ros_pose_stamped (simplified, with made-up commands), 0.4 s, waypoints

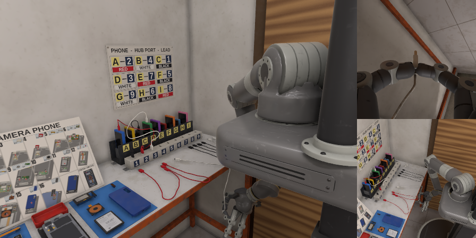R 384 -242 539, 67 18 -72, -62 66 -41, 1, tips 0 -15 157, 30 126 155, 0 10 160, -30 126 156. Base. Camera -108 535 1267, 68 -68 -27, -72 -70 -4
pose: {position: {x: 0.3840, y: -0.2419, z: 0.5386}, orientation: {x: -0.403, y: 0.836, z: -0.070, w: 0.365}}
gripper: {position: 0.0012}
thumb: {thumb_x: 0.0000, thumb_y: -0.0150, thumb_z: 0.1572}
index: {index_x: 0.0303, index_y: 0.1262, index_z: 0.1551}
middle: {middle_x: 0.0000, middle_y: 0.0095, middle_z: 0.1596}
ring: {ring_x: -0.0303, ring_y: 0.1256, ring_z: 0.1555}
base: {forward: 0.0000, left: 0.0000, turn_left: 0.000}

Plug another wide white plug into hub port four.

pose: {position: {x: 0.3711, y: -0.2428, z: 0.5807}, orientation: {x: -0.403, y: 0.836, z: -0.070, w: 0.365}}
gripper: {position: 0.0004}
thumb: {thumb_x: 0.0000, thumb_y: -0.0023, thumb_z: 0.1499}
index: {index_x: 0.0303, index_y: 0.1257, index_z: 0.1552}
middle: {middle_x: 0.0000, middle_y: -0.0124, middle_z: 0.1454}
ring: {ring_x: -0.0303, ring_y: 0.1259, ring_z: 0.1552}
base: {forward: -0.0001, left: 0.0000, turn_left: 0.000}
